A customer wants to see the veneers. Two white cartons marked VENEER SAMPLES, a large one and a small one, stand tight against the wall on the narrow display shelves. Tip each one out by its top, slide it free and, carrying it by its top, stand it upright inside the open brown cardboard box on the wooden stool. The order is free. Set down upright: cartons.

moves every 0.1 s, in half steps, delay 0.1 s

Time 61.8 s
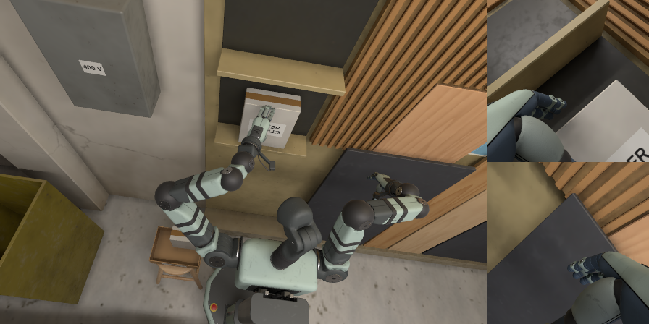C559 R668746374499600499507501600080t513490603i518589604m503590605r489590602e613690323 L546685402537560571485579440081t513515601i517407603m503406603r490405599e469706340

hold
L505502511
L512502526
L517504540
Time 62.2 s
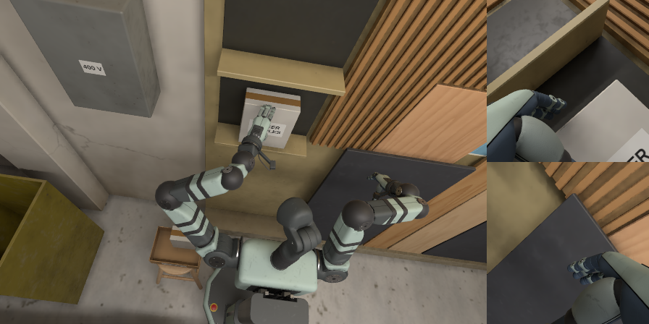C559 R668746374499600499507501600080t513490603i518589604m503590605r489590602e613690323 L546685402537560571485579440081t513515601i517407603m503406603r490405599e469706340

L518506546
L520508548
L517510544
L511518532
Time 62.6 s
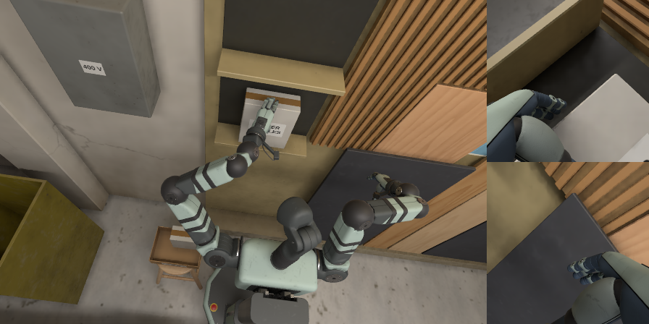C559 R668746374499600499507501600080t513490603i518589604m503590605r489590602e613690323 L550687413537561571485579440081t513515601i517407603m503406603r490405599e472706345

L504524519
L500524510
L499520506i500497498
L500516500501498502500i500498498r500501501
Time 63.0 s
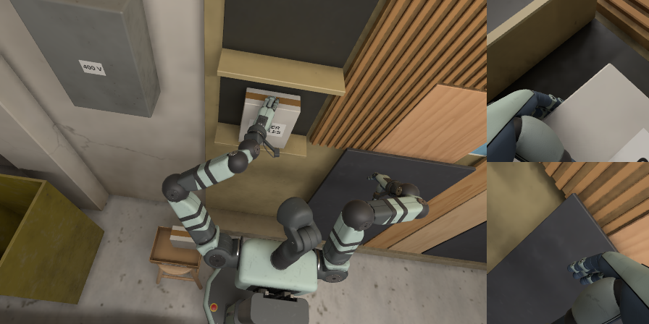C559 R668746374499600499507501600080t513490603i518589604m503590605r489590602e613690323 L551690417537560571486579441081t513515601i518406602m503404602r490404599e473708348

L500512493503498500500i500499498m500503501
L498510484507496500500i500499498m500505501r499503502
L498510474512496499500i500500499m500506502r499504502
L497510462517494500500i500501498m500507502r499505502
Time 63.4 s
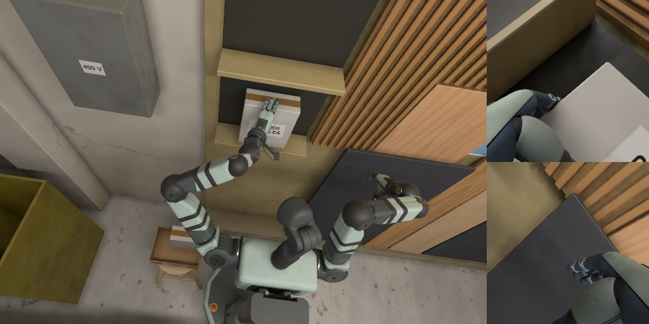C559 R668747375499600499507501600080t513490603i518589604m503590605r489590602e613690323 L551691416536555575487583445081t513516601i518404601m504402602r490402599e471709347

L498512457519492499500i501500498m500508502r500506502e495500494
L498514457520490498500i501501498r500507502e498496494
L498516460522490499500i500501499m500509502e503490490
L496520461522490499500i500502501m499509502r500507503e509484489
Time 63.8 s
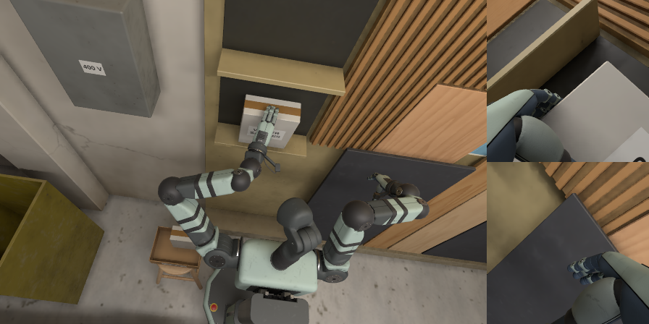C559 R668746374499600499507501600080t513490603i518589604m503590605r489590602e613690323 L551692408533544583491590456081t513515601i518404599m504402602r490403599e470709345

L497522462520490498500i499502503m499510503r500507503
L498522467516492498500i499503503r499508503
L498520474513494498500i500502502m499511503
L498516487507496500500i500503501r500508503e515482484
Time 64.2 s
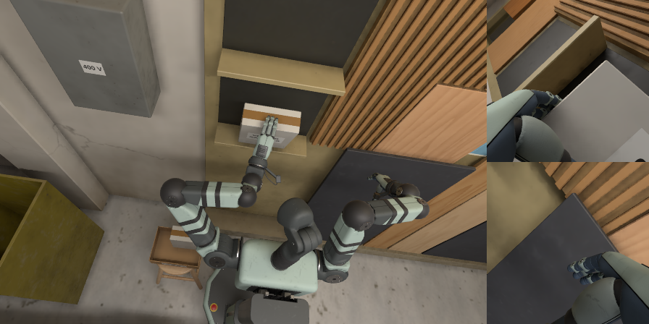C559 R668746374499600499507501600080t513490603i518589604m503590605r489590602e613690324 L551694400528529591495596472081t513515601i518405601m503403602r489404599e473705342

Lm500511502
Li500502501r500508502
Li500502501m500511502
L498506504
L498500497497498500500e504490485
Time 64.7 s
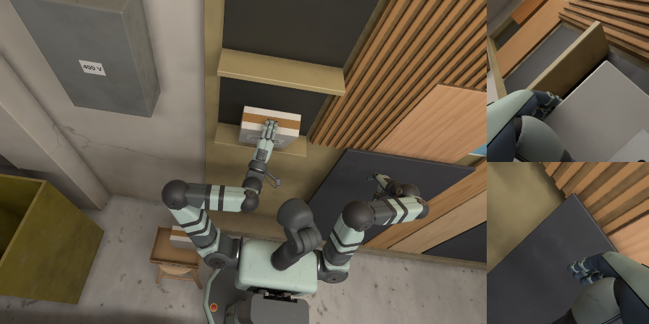C559 R668746374499600499507501600080t513490603i518589604m503590605r489590602e613690324 L550695398527524593495597476081t513515601i518406602m503405603r489405600e475702340

L496490491i500502501r500507502e503484470
L495476494487498502500m500509502e492490471
L493466497474498504500i500499500r500503501e489498481
L493466500468500503500m500503501r500498500
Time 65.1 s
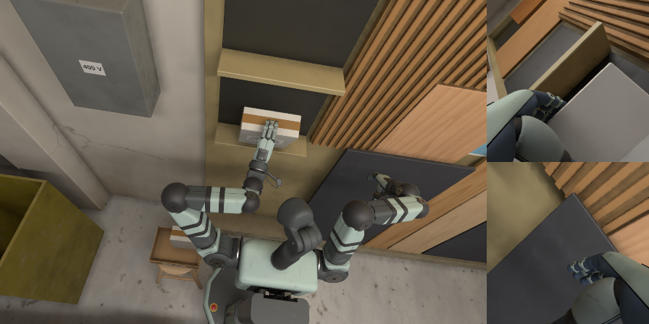C559 R669746374499600499507501600080t513490603i518589604m503590605r489590602e613690324 L550692397526527593495596473081t513515601i518408602m503412604r489411601e474700336

L494470502468500503500m500496499r500494499
L497476502468500503500m500492499r500495498
L500482503471500504500m500492498r500497498
L500488503480502502500r500498499
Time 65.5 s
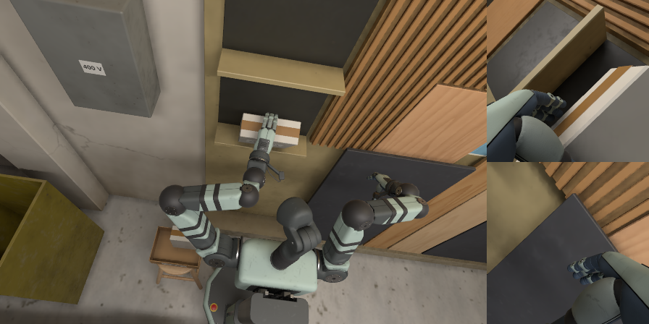C559 R668746374499600499507501600080t513490603i518589604m503590605r489590602e613690323 L549687398524549584492587451081t513516601i518406602m503411604r489407601e474699334

L500496503486500501500t499499500
L499502506482500503500
L499504506476500505500t499498500
L500506507475500503500
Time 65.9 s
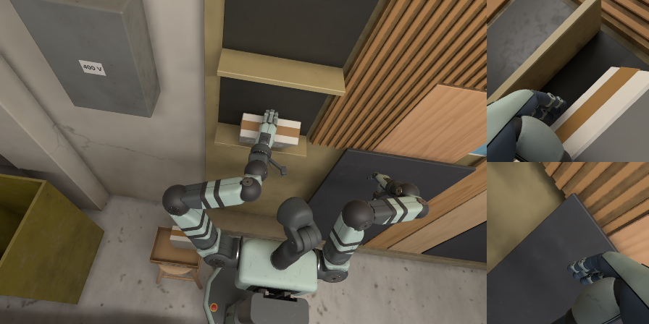C559 R668746374499600499507501600080t513490603i518589604m503590605r489590602e613690323 L549686399524561576490579439081t513516601i518406602m503406603r489405600e477698333

L502506506477500502500
L500504503486500501500
hold
Lt500501500
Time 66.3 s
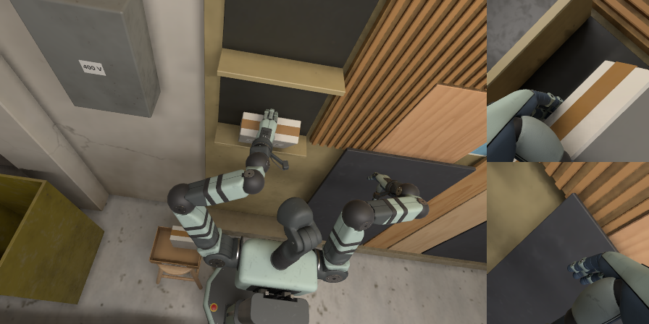C559 R668746374499600499507501600080t513490603i518589604m503590605r489590602e613690323 L549688400523573565489568428081t512514601i518406602m503406603r489405600e480696334

Lt501503500i500504502m500501501r500502501
Li500507503m500505503r500505503
Lt500501499i500503501m500508502r500508502
Lm500510502r500510501
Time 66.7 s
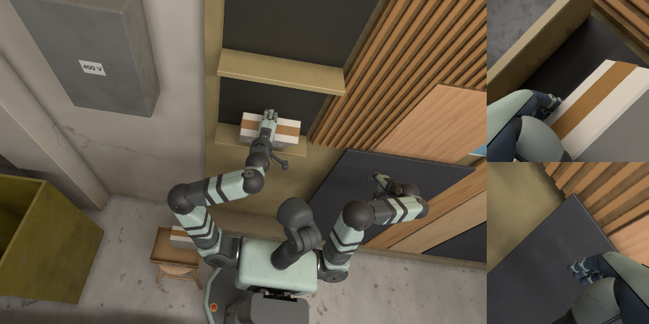C559 R668746374499600499507501600080t513490603i518589604m503590605r489590602e613690323 L549688400523572565489568428081t513517600i518408603m503407604r489407601e480696334

Li500501500m500511500r500511500
Lt500498501i500503501m500500501r500504500
Lt500487504i500509503m500501500
Lt500475505i499516504m500503500
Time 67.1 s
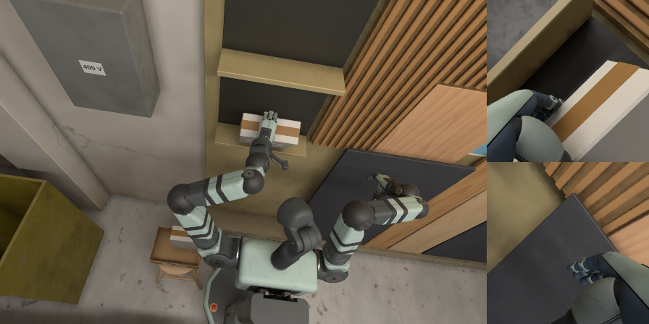C559 R668746374499600499507501600080t513490603i518589604m503590605r489590602e613690324 L549688400523572565489569428081t513517600i518409603m504418605r489419602e480696334

L500502500498500501500t500468504i499521505m500509500
Li499523504
hold
hold
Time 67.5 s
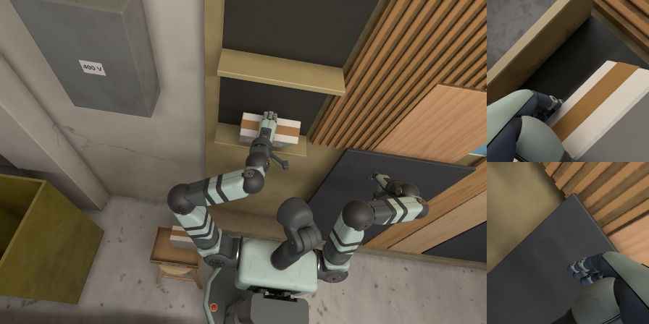C559 R668746374499600499507501600080t513490603i518589604m503590605r489590602e613690324 L549688400523573565489568428080t513509603i517413605m503421606r489418602e480696334

hold
L494498485
L489494468e489496471
L476490450502502499500
L467486437505506496500
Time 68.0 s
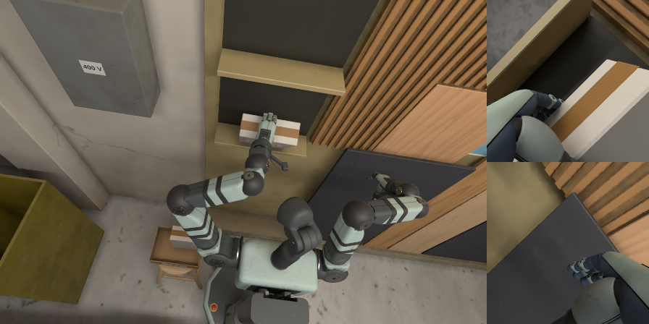C559 R669747375499600499507501600080t513490603i518589604m503590605r489590602e613690324 L548688398522573565489568427078t513507603i518413605m504420606r489418602e479696331

L458482439510518493500
L455480448513528491500e420554501
L452484461513532488500e417568511
L450490462512534486500
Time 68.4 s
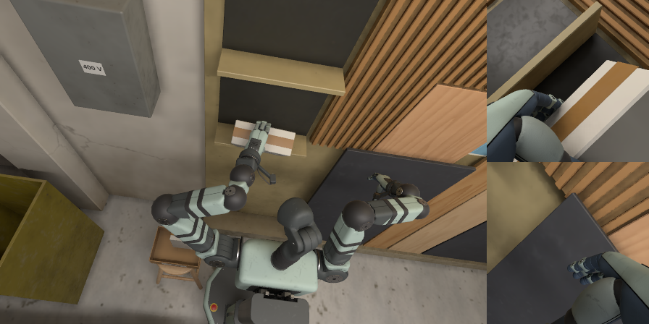C559 R669746374499600499507501600080t513490603i518589604m503590605r489590602e613690323 L542686387530570565485571431078t513507604i517413605m503420606r489418602e467702327

L442496448508534487500t499476501m500507500
L435504431502532486500e430590499
L429520423496526488500e439590495
L427540430493522490500e445592483
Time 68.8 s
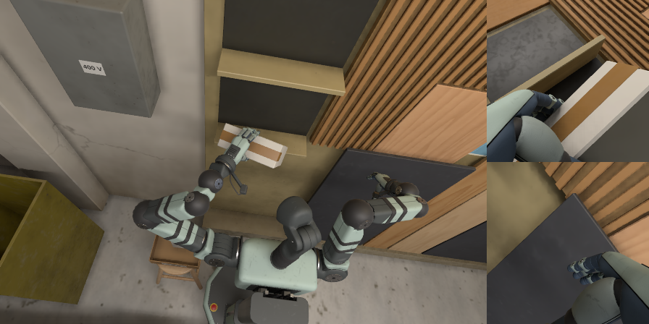C559 R668746375499600499507501600080t513490603i518589604m503590605r489590602e613690323 L529685376554561558476577441078t512507604i517413605m503419606r489418602e451719327

L428558446490518493500e450598479
L433572465488514497500e459600478
L439582485487510499500
L444588498490506500500
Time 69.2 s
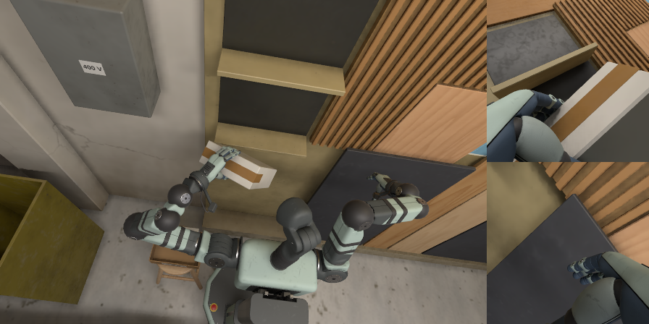C559 R668746374499600499507501600080t513490603i518589604m503590605r489590602e613690324 L514697365564562545472574439078t512507604i517413605m503419606r489418602e440739323

L450590506491504501500t501477501
L452592512492502503500
L455592516491500504500
L456594517491500504500
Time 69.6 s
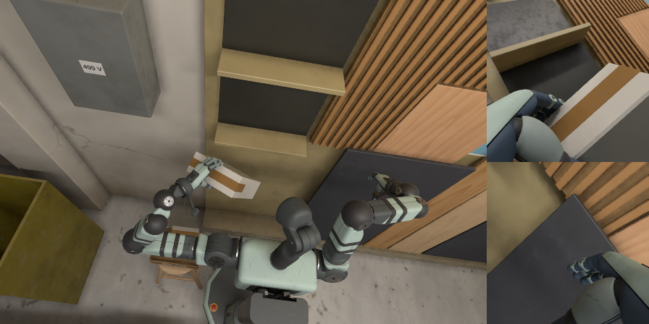C559 R668746374499600499507501600080t513490603i518589604m503590605r489590602e613690323 L503717366565566538469569434078t511507604i517413605m503419606r489417602e436760316

L457594519491500504500
L459594518491498504500e512564449
L460594517491496504500t502478501m500508500
L461596514491496504500
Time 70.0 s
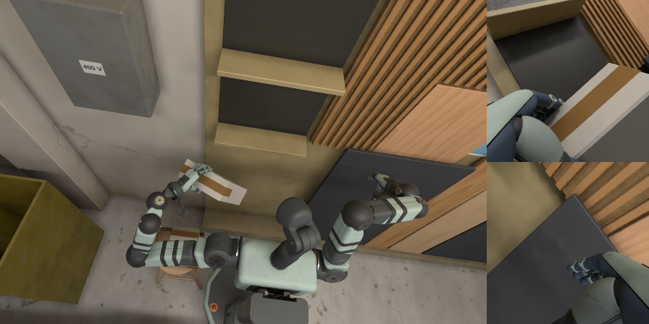C559 R668746374499600499507501600080t513490603i518589604m503590605r489590602e613690324 L494738370562571533467562429078t511507604i517413605m503419606r489417602e438775307

L463596510491496504500
L463596507490496507500
L464598504490494507500
L466598500490494507500t502479501
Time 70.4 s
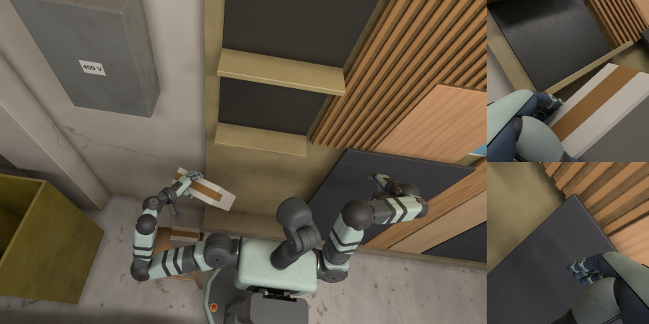C559 R668746374499600499507501600080t513490603i518589604m503590605r489590602e613690324 L485760373558576529466555424078t512507604i517413605m503419606r489417602e442784297

L466598495492492506500e523516444
L466598490493492507500e524508441
L467596482491492509500
L468594476491490509500
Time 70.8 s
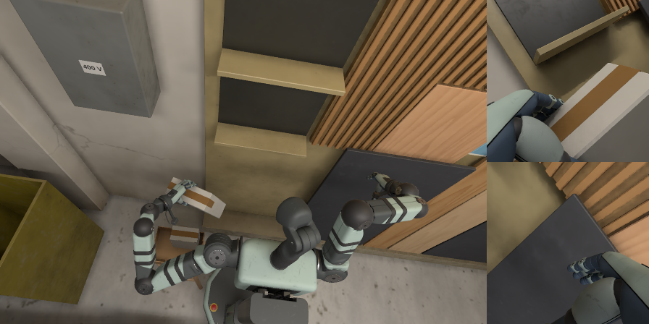C559 R668746374499600499507501600080t513490603i518589604m503590605r489590602e613690324 L477782373553580527468548419078t512507604i517413605m503419606r489417602e447788285

L468592466491488511500
L469584458491488511500
L479556464494490509500
L488530474497494507500t502480502i499521504
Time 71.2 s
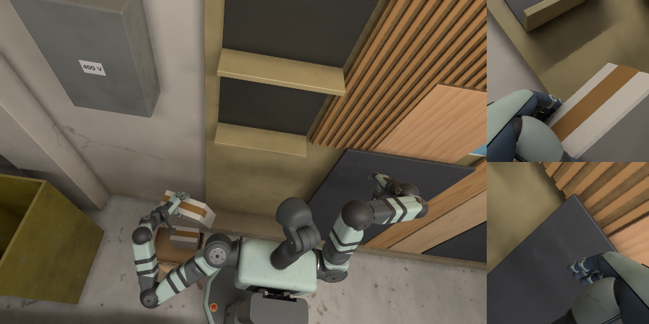C559 R668746374499600499507501600080t513490603i518589604m503590605r489590602e613690324 L470802367545586525471540413078t512507604i517413605m503419606r489417602e453791274

L495514479498496504500e513490473
L496512481498496504500e512482472
L494512482498496504500e510474470
L494514482498496504500t501480502m501506501e509466469
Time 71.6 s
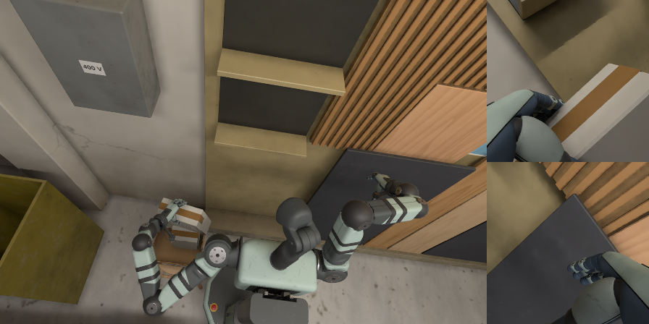C559 R668746374499600499507501600080t513490603i518589604m503590605r489590602e613690324 L468808362540588525473537411080t513508603i517412605m503420606r489418602e457789268

L494514482498494504500e504426458
L494514482498494504500e499374454
L494516475498494504500e497338465
L494518467497494507500e501336492
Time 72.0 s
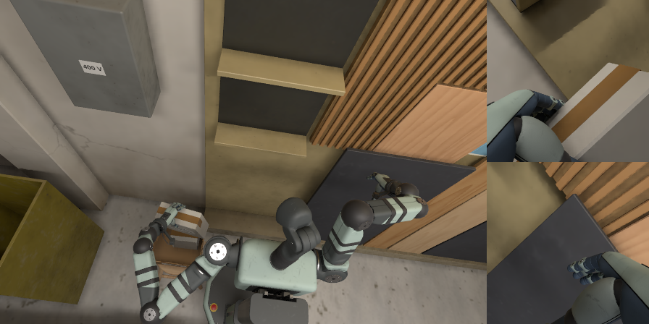C559 R668746374499600499507501600080t513490603i518589604m503590605r489590602e613690324 L466812359537590524476535409080t513508603i517412605m503420607r489418602e457773260

L493518463497492510500e504350512
L491518464497490510500e505380524
L490516463496490508500e506410528
L489520454494490509500e506418533
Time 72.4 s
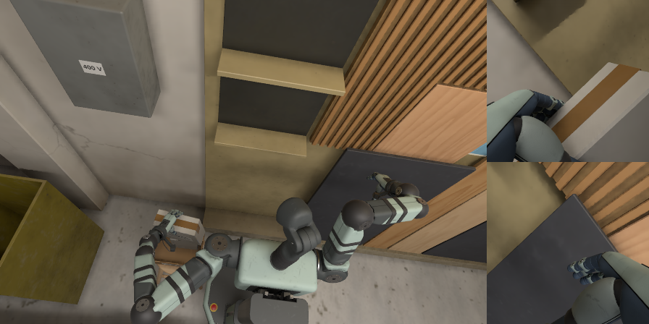C559 R668746374499600499507501600080t513490603i518589604m503590605r489590602e613690324 L464817352530592523479530407080t513508603i517412605m503420607r489418602e458742261

L486522443492488513500e508416541
L487518445492486513500e508432539
L491512457494488512500e507458527
L496504474e504480512
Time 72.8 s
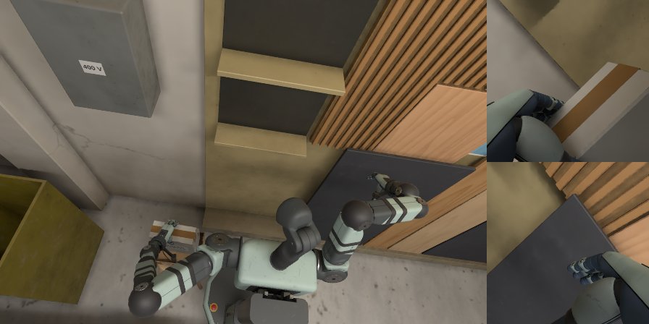C559 R668746374499600499507501600080t513490603i518589604m503590605r489590602e613690324 L460822341521596520485524404079t513508603i517412605m503420607r489418602e459727269

L499500488498498504500
L500496497i500523504
hold
hold
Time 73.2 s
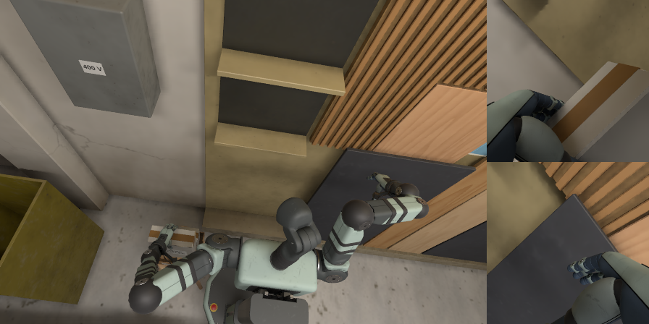C559 R668746374499600499507501600080t513490603i518589604m503590605r489590602e613690324 L459823338517597519487522403080t513508603i517412605m503420607r489418602e459724270

hold
L503496498
L504496499
hold
hold
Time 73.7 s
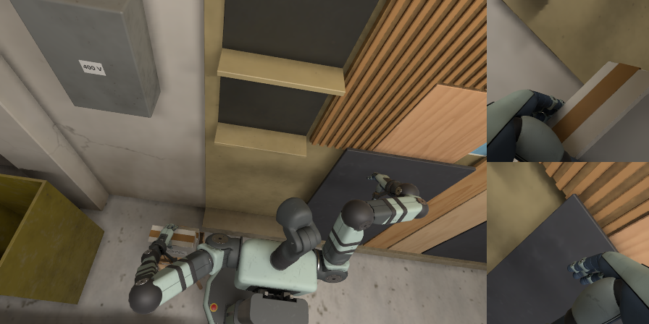C559 R668746374499600499507501600080t513490603i518589604m503590605r489590602e613690324 L460823338517597519487521403079t513508603i518412605m504420607r489418602e460724270

hold
L503514498502500499500e485510513
L503534498e467524529
L502558499503502500500e451542541
L500574500e447560536
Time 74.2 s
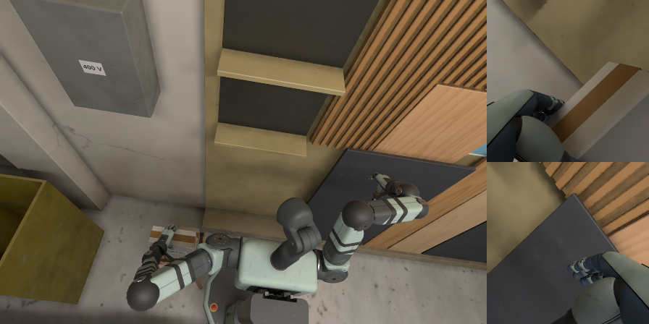C559 R668746374499600499507501600080t513490603i518589604m503590605r489590602e613690324 L460827338517596520487522403079t513508603i518412605m504420607r489418602e456726273

L500582497e452576530
L500582497e460580524
L503582498t499480502i499524504e468584521
L502582499e474582519
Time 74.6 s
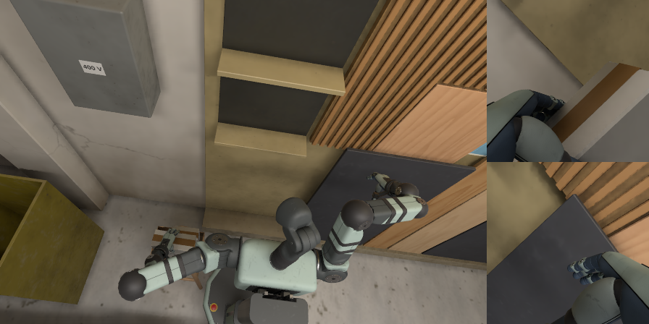C559 R668746374499600499507501600080t513490603i518589604m503590605r489590602e613690324 L460844338518596521486523404079t513508603i518412605m504420607r489418602e446741280

L502582499
L502580499
L500572497
L500562497
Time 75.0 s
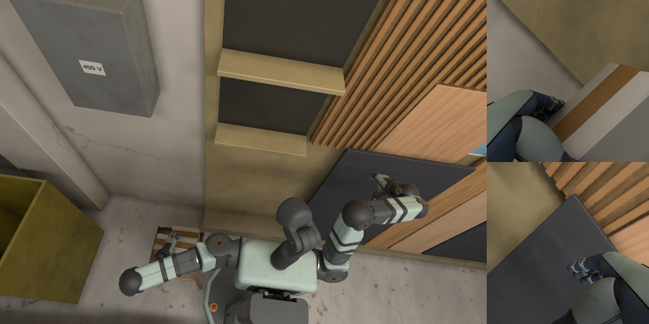C559 R668746374499600499507501600080t513490603i518589604m503590605r489590602e613690324 L460862338518596521486523404080t512509603i518412605m504421607r489418602e441758284

L500550497
L502542499
L500530497
L500520497
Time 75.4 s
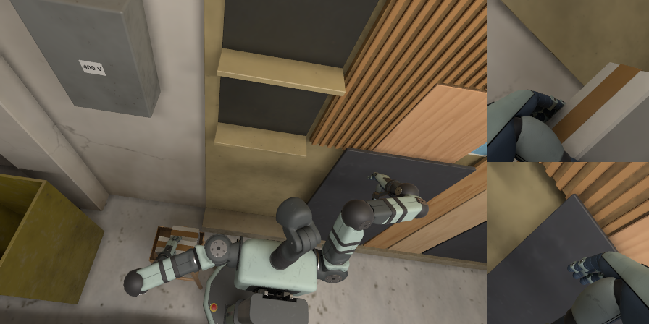C559 R668746374499600499507501600080t513490603i518589604m503590605r489590602e613690324 L460875338518596521486523404080t512509603i518412605m504421607r489418602e442770284

L502508499
Lt502479502i499523504
hold
L503504498
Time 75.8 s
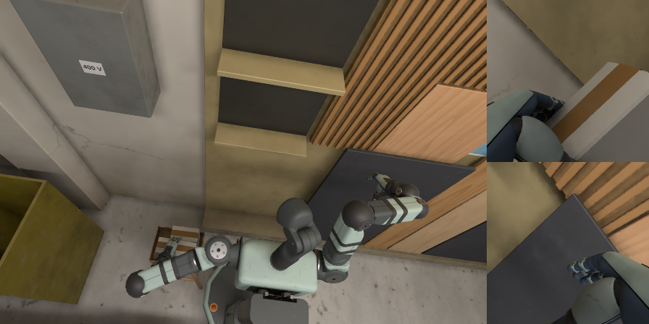C559 R668746374499600499507501600080t513490603i518589604m503590605r489590602e613690324 L460877338518596521486523404080t512509603i518412605m504421607r489418602e443773284

L500496500
hold
R502500499 Lt502479502i499525504
L502498499
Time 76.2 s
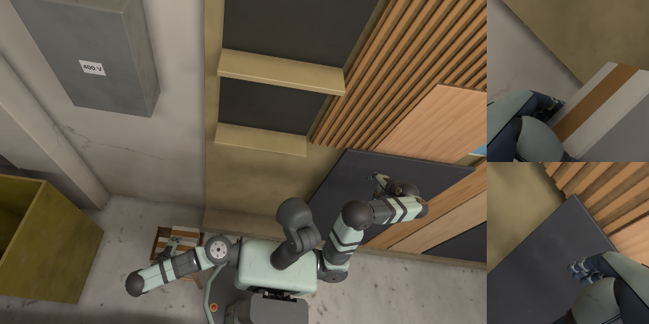C559 R668746374499600499507501600080t513490603i518589604m503590605r489590602e613690324 L459877338518596520486523404080t513509603i518412605m504421607r489418602e442772284

hold
L500496497
hold
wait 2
L502498499t500484502i499519503m500504500
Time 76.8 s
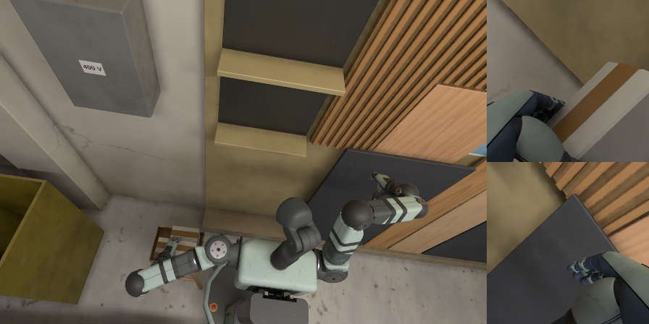C559 R668746374499600499507501600080t513490603i518589604m503590605r489590602e613690324 L459877338518596521486523404079t514509603i518413605m504421607r489418602e442772284

Lt500495501i499506502m500501500
L502498499t500501500i500499500m500499500
Li500499500r500499500
Lt500501500r500498500
Li500501500m500499500r500498500
Lt501500500i500499499m500497500r500496500
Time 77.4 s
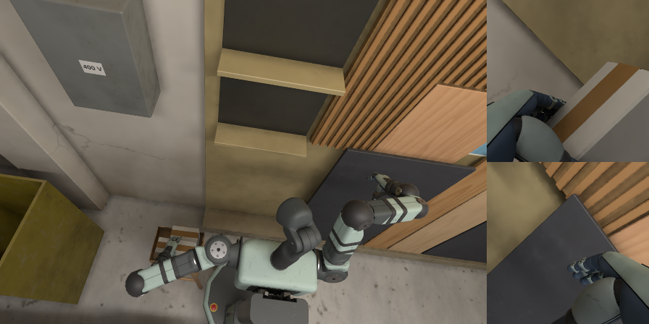C559 R668746374499600499507501600080t513490603i518589604m503590605r489590602e613690324 L459877338518596520486523404081t513513602i518410604m504419607r489416602e442772284

Lt500503499i500493496m500491498r500492499
Lt500507496i500490493m500486495r500488496
Li500494496m500489495r500491497
Lt499503497i500499499
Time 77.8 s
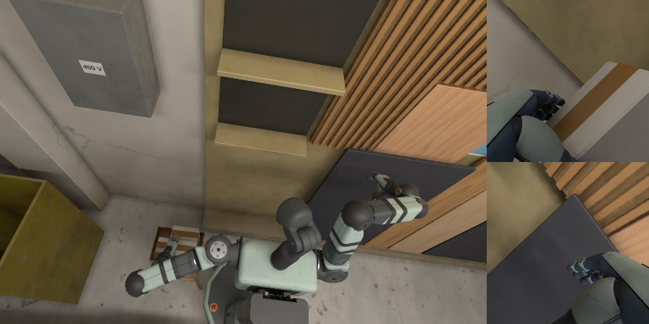C559 R668746374499600499507501600080t513490603i518589604m503590605r489590602e613690324 L459877338518596520486523404081t513519600i518403599m504408604r489406600e442772284

Li500502502
Lt499501498
Lt499501498
Lt500500499
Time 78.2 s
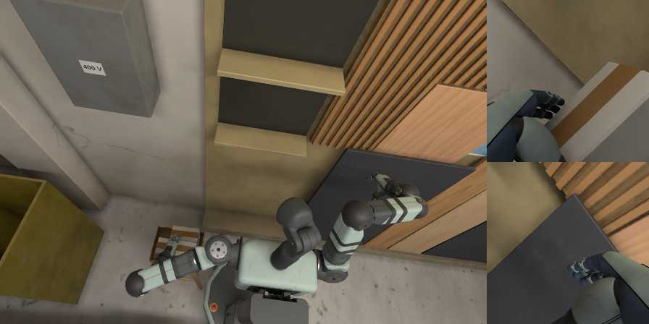C559 R668746374499600499507501600080t513490603i518589604m503590605r489590602e613690324 L459877338518596520486523404081t513521597i518404600m504404602r489403599e442772284

Lt496499500
Lt501499500
Lt501499500
Lt502499500
Lt502499501
Lt499498502
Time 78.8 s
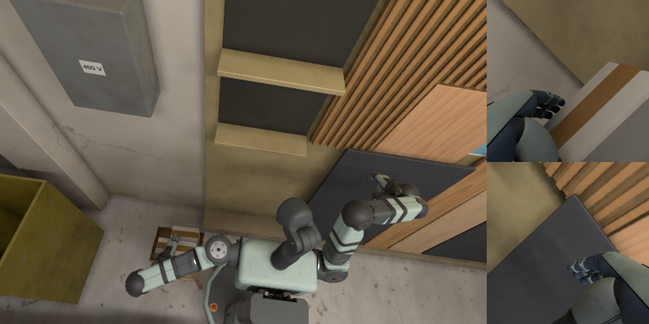C559 R668746374499600499507501600080t513490603i518589604m503590605r489590602e613690324 L459877338518596520486523404081t513519597i518404600m504404602r489403599e442772284

Lt500498502
L502496499t502499502
L503486498t501499501
L505470496t499499500
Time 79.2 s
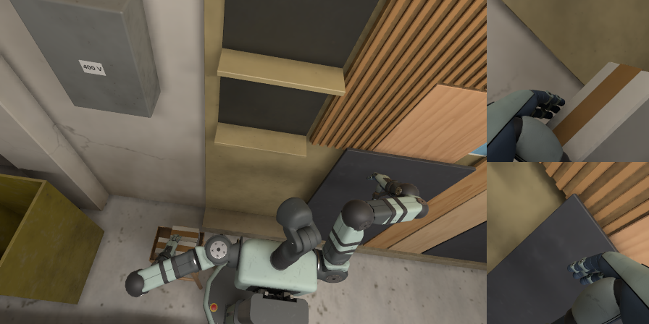C559 R668746374499600499507501600080t513490603i518589604m503590605r489590602e613690324 L459876338518596520486523404081t514518599i518404600m504404602r489403599e442772284

L504444492
L501422492t499500500e490424507
L497412492e502414499
L491410494
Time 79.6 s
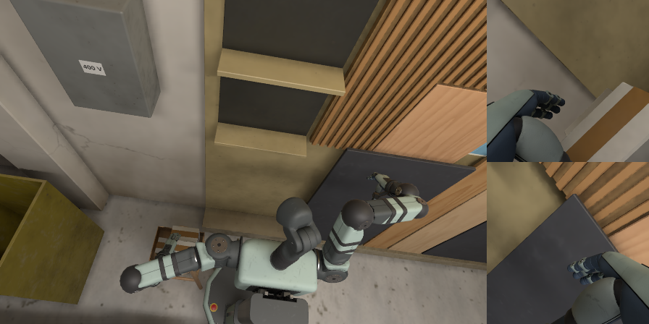C559 R668746374499600499507501600080t513490603i518589604m503590605r489590602e613690324 L459864337517596520486523404081t513517600i518404600m504404602r489403599e440761286

L485410496502500499500
L482414496
L485430496
L490448497
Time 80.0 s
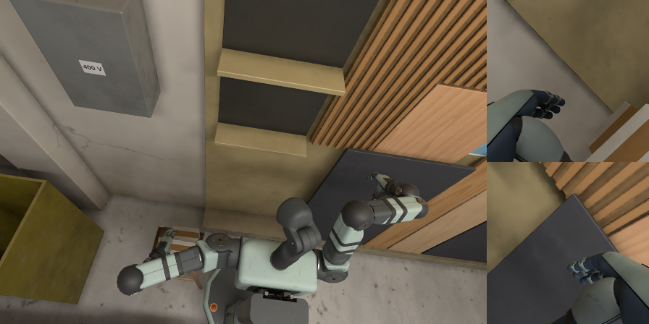C559 R668746374499600499507501600080t513490603i518589604m503590605r489590602e613690324 L456846336517596521486523404081t513517600i518404600m504404602r489403599e444743283

L495472496
L499490498
hold
hold
